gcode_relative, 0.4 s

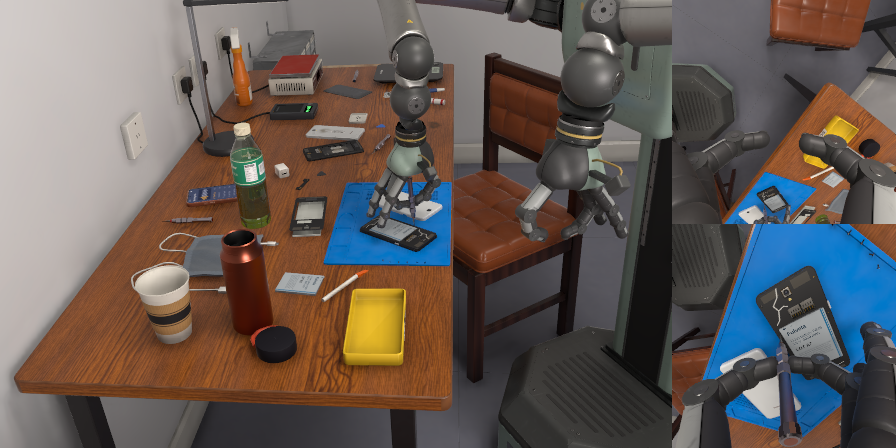R 465 -161 60, 0 -5 -100, 100 3 0, 5, tips 0 -13 129, 23 81 144, 0 10 131, -23 81 144. L 473 287 217, 18 1 -98, 98 -2 18, 26, tips 0 23 129, 23 -102 129, 0 -21 131, -23 -102 129. Base. Camera 1066 996 770, -30 -81 -49, -92 39 -8

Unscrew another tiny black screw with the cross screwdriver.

T1 G91 G1 X-0.6 Y2.8 Z-0.1 A0.0 B0.1 C37.7 S0.0
T2 G91 G1 X0.0 Y0.0 Z0.0 A0.0 B0.0 C0.0 S26.5
